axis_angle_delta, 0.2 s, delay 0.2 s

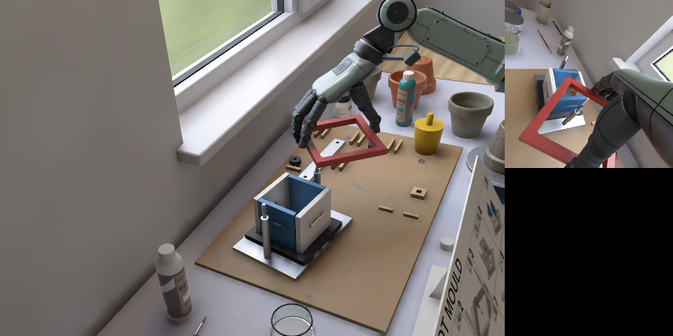R 567 129 947, -3 5 -100, 81 59 1, 115, tips 20 -23 141, 27 135 145, 5 135 145, -16 135 141. Camera 320 1020 1478, 38 -75 -55, -91 -41 -7

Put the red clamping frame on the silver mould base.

position: 2.8 5.9 0.9; rotation: 0.02 -0.02 -1.00 25.5; thumb: -0.2 1.1 0.3; index: 0.0 -1.3 0.5; middle: 0.0 -0.5 0.1; ring: 0.0 -0.3 0.1
